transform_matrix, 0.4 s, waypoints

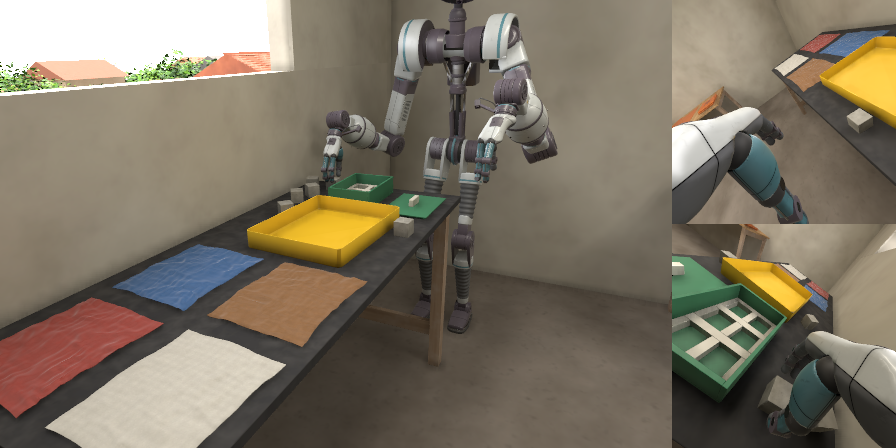R 478 -363 65, -1 0 -100, 99 16 -1, 71, tips 22 12 153, 30 103 155, 6 104 155. L 723 350 214, 0 0 -100, -100 0 0, 119, tips 21 13 152, 30 -130 154, 6 -130 154. Base. Camera 2142 700 565, -79 -50 -35, -53 85 -3
right matrix: -0.164 0.986 -0.006 0.478 0.986 0.164 0.003 -0.363 0.004 -0.005 -1.000 0.065; gripper: 0.071; thumb: 0.022 0.012 0.153; index: 0.030 0.103 0.155; middle: 0.006 0.104 0.155
left matrix: 0.000 -1.000 -0.001 0.723 -1.000 0.000 0.000 0.350 0.000 0.001 -1.000 0.214; gripper: 0.119; thumb: 0.021 0.013 0.152; index: 0.030 -0.130 0.154; middle: 0.006 -0.130 0.154
base: 0.000 0.000 0.000

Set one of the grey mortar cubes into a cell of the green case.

right matrix: -0.164 0.987 -0.003 0.478 0.987 0.164 0.002 -0.363 0.003 -0.003 -1.000 0.052; gripper: 0.067; thumb: 0.021 0.014 0.153; index: 0.030 0.100 0.155; middle: 0.006 0.102 0.155
